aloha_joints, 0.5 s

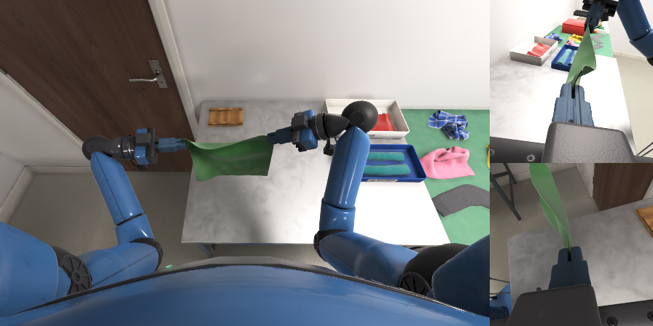R joints 7 13 126 62 -113 -50, 467 -80 333, 16 80 -58, 99 -16 5, 2. L joints 28 9 104 92 -111 -71, 466 186 307, 15 -98 -11, -99 -15 -5, 2. Torso joints 781. Base. Head 0 60. Camera 96 0 840, 50 0 -87, 0 -100 0
[0.494, 0.157, 1.812, 1.600, -1.929, -1.241, 0.02, 0.122, 0.219, 2.194, 1.085, -1.968, -0.867, 0.02, 0.781, 0.000, 0.000, 0.000, -0.001, 1.050]

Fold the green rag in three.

[0.495, 0.155, 1.814, 1.601, -1.929, -1.239, 0.00, 0.122, 0.219, 2.197, 1.086, -1.970, -0.863, 0.00, 0.731, 0.000, 0.000, 0.000, -0.001, 1.050]
